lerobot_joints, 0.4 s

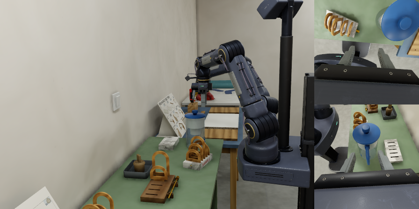R joints 38 35 13 63 21 103 -120, 470 -347 271, -9 81 -58, 99 11 0, 56. L joints -49 36 0 81 -13 79 60, 376 -95 289, 0 -1 -100, 11 -99 1, 58. Torso joints 512. Base. Camera -6 1495 628, 38 -91 -20, -93 -37 -5
{"right_j1.pos": 38.4, "right_j2.pos": 34.7, "right_j3.pos": 13.1, "right_j4.pos": 62.8, "right_j5.pos": 21.2, "right_j6.pos": 103.4, "right_j7.pos": -120.2, "right_grip.pos": 51, "left_j1.pos": -48.9, "left_j2.pos": 36.0, "left_j3.pos": 0.4, "left_j4.pos": 80.5, "left_j5.pos": -13.4, "left_j6.pos": 78.6, "left_j7.pos": 60.2, "left_grip.pos": 53, "t1.pos": 512.2, "forward.pos": 0.0, "left.pos": 0.0, "turn_left.pos": 0.0}

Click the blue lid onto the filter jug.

{"right_j1.pos": 38.4, "right_j2.pos": 34.7, "right_j3.pos": 13.0, "right_j4.pos": 62.8, "right_j5.pos": 21.1, "right_j6.pos": 103.3, "right_j7.pos": -120.2, "right_grip.pos": 51, "left_j1.pos": -48.9, "left_j2.pos": 35.2, "left_j3.pos": 0.4, "left_j4.pos": 81.5, "left_j5.pos": -13.4, "left_j6.pos": 78.8, "left_j7.pos": 60.2, "left_grip.pos": 53, "t1.pos": 512.2, "forward.pos": 0.0, "left.pos": 0.0, "turn_left.pos": 0.0}
